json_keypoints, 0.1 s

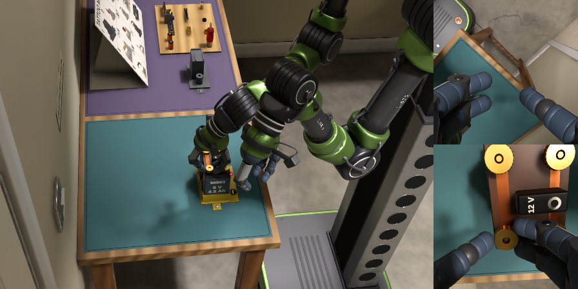R 483 80 128, -1 0 -100, -100 -3 1, 16, tips 0 -18 144, 12 15 146, -12 14 145. L 440 349 413, 0 0 -100, 77 64 0, 25, tips 0 21 145, 12 -21 147, -12 -20 147. Base. Camera 678 1079 1365, -14 -65 -75, -99 14 6
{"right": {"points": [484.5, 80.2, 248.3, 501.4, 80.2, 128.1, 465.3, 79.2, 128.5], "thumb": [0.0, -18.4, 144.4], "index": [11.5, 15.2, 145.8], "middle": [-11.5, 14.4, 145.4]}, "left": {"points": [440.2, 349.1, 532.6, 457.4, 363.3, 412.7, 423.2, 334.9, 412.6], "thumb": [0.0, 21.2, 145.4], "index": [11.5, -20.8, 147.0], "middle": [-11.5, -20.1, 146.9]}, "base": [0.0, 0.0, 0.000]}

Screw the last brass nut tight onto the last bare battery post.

{"right": {"points": [484.2, 79.3, 248.6, 493.8, 78.4, 128.6, 473.9, 79.9, 128.7], "thumb": [0.0, 4.6, 133.4], "index": [11.5, -1.8, 138.8], "middle": [-11.5, -1.6, 138.4]}, "left": {"points": [440.0, 349.2, 532.6, 457.3, 363.3, 412.7, 423.0, 334.9, 412.6], "thumb": [0.0, 20.7, 145.7], "index": [11.5, -20.1, 146.9], "middle": [-11.5, -20.0, 147.0]}, "base": [0.1, 0.0, 0.000]}
